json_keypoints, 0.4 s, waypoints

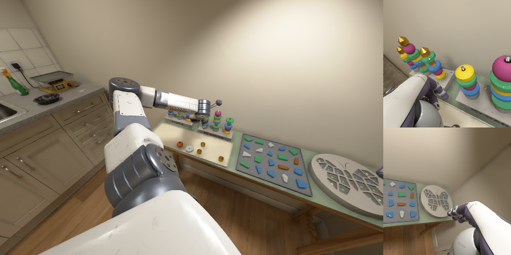R 476 30 424, 0 0 -100, 100 0 0, 96, tips 15 -12 123, 21 106 124, 4 106 125, -13 107 122, -28 104 102. L 429 605 114, 24 0 -97, -2 -100 0, 32, tips 15 -14 124, 15 -80 126, 6 -43 74, -10 -40 66, -22 -40 59. Base. Head 63 40. Camera 88 75 610, 35 68 -64, 89 -46 0
{"right": {"points": [476.0, 30.0, 544.1, 418.0, 30.1, 424.1, 534.0, 30.0, 424.1], "thumb": [14.9, -12.0, 123.1], "index": [21.1, 105.6, 124.2], "middle": [3.9, 106.3, 125.3], "ring": [-12.5, 106.7, 121.6], "little": [-28.1, 104.4, 102.2]}, "left": {"points": [400.7, 605.2, 230.8, 428.7, 579.1, 114.2, 429.6, 631.2, 114.4], "thumb": [14.7, -14.2, 124.4], "index": [14.9, -79.6, 125.6], "middle": [5.7, -43.1, 74.0], "ring": [-9.9, -40.2, 65.6], "little": [-21.8, -39.6, 58.9]}, "base": [0.0, 0.0, 0.000], "head": [1.094, 0.694]}

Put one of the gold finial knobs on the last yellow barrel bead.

{"right": {"points": [477.3, 30.8, 543.5, 419.2, 30.8, 423.5, 535.2, 30.7, 423.4]}, "left": {"points": [402.1, 528.6, 184.2, 402.0, 502.6, 64.2, 402.8, 554.7, 64.2], "thumb": [14.7, -14.3, 124.4], "index": [14.8, -80.1, 125.6], "middle": [5.7, -43.1, 74.2], "ring": [-9.9, -40.2, 66.3], "little": [-20.8, -38.6, 60.0]}, "base": [-0.1, -0.1, 0.000], "head": [1.092, 0.693]}
